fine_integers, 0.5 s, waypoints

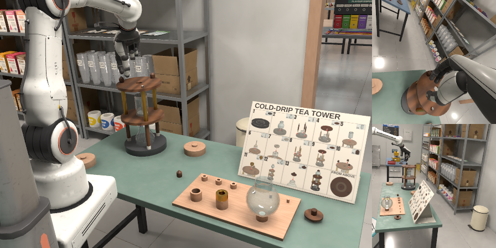R 662 35 386, 2 -1 -100, 85 52 1, 36, tips 21 37 177, 34 95 178, 9 95 178, -14 57 94, -30 55 84. Camera -640 -561 731, 89 24 -39, 23 -97 -5
66185,3530,38568,15261,27219,78,3647,2087,3742,17690,3360,9488,17801,921,9548,17770,-1424,5703,9355,-3033,5516,8450

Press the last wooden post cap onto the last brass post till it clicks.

56917,-6128,33810,15200,27386,5,3641,2112,3790,17654,3379,9413,17800,918,9551,17766,-1434,5721,9326,-2992,5513,8442
